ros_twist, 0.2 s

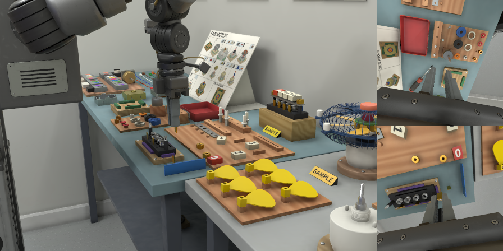R 356 -106 963, 0 0 -100, 8 -100 0, 11. L 450 349 1074, 0 1 -100, -100 0 0, 21. Base. Camera 69 -1175 1274, 28 92 -28, 95 -30 -3

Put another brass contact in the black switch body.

right_twist: {linear: {x: -0.095, y: 0.217, z: 0.018}, angular: {x: 0.00, y: 0.00, z: 0.00}}
right_gripper: {position: 0.000}
left_twist: {linear: {x: 0.000, y: 0.000, z: 0.000}, angular: {x: 0.00, y: 0.00, z: 0.00}}
left_gripper: {position: 0.021}
cmd_vel: {linear: {x: 0.000, y: 0.000}, angular: {z: 0.00}}
